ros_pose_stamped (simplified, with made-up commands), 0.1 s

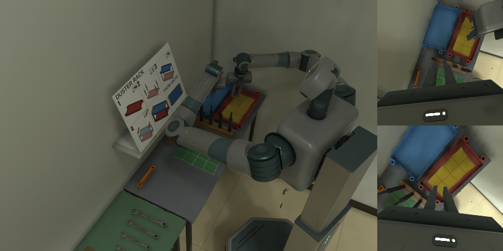R 647 -264 170, 15 -5 -99, -57 -82 -4, 20. L 669 -81 254, 32 -24 -92, -67 -74 -4, 20. Base. Camera -320 914 1474, 53 -45 -72, -66 -75 -1
right_pose: {position: {x: 0.6468, y: -0.2635, z: 0.1699}, orientation: {x: 0.950, y: -0.301, z: 0.080, w: 0.003}}
right_gripper: {position: 0.0197}
left_pose: {position: {x: 0.6693, y: -0.0813, z: 0.2545}, orientation: {x: 0.912, y: -0.356, z: 0.198, w: 0.057}}
left_gripper: {position: 0.0202}
base: {forward: 0.0000, left: 0.0000, turn_left: 0.000}

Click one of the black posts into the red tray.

right_pose: {position: {x: 0.6073, y: -0.2082, z: 0.1945}, orientation: {x: 0.976, y: -0.194, z: 0.103, w: 0.007}}
left_pose: {position: {x: 0.6565, y: -0.0090, z: 0.2569}, orientation: {x: 0.940, y: -0.265, z: 0.212, w: 0.036}}
